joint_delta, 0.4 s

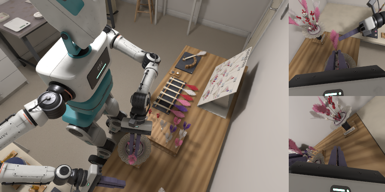R joints 80 118 -121 133 139 7 -12, 376 -398 136, 84 20 -50, -30 -59 -75, 4. L joints 76 -9 -76 82 72 -66 8, 392 -276 211, 6 -62 -79, -98 -16 6, 11. Torso joints 374. Base. Camera 516 -488 1006, -18 55 -82, 96 29 -1

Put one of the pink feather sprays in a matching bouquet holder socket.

R499500500500500500500503 L489510493513492505503498 B500500500
